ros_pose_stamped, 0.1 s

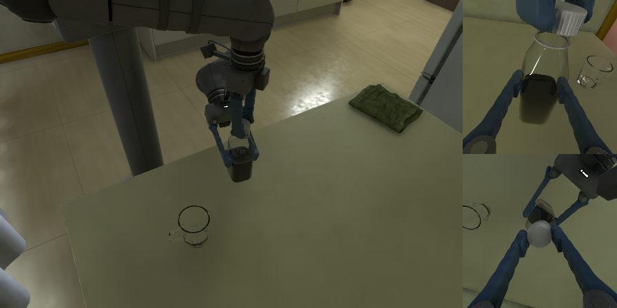R 561 69 217, 0 0 -100, -47 88 0, 39. L 563 69 105, 89 -28 -35, -30 -95 0, 57. Camera 973 -298 703, -53 43 -73, 61 79 2
right_pose: {position: {x: 0.5614, y: 0.0687, z: 0.2174}, orientation: {x: 0.243, y: -0.970, z: -0.002, w: 0.000}}
right_gripper: {position: 0.0389}
left_pose: {position: {x: 0.5630, y: 0.0694, z: 0.1046}, orientation: {x: 0.812, y: -0.125, z: 0.564, w: 0.085}}
left_gripper: {position: 0.0565}

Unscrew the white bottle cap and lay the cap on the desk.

right_pose: {position: {x: 0.5612, y: 0.0684, z: 0.2186}, orientation: {x: 0.242, y: -0.970, z: -0.001, w: 0.001}}
right_gripper: {position: 0.0000}
left_pose: {position: {x: 0.5629, y: 0.0694, z: 0.1053}, orientation: {x: 0.812, y: -0.123, z: 0.564, w: 0.087}}
left_gripper: {position: 0.0520}
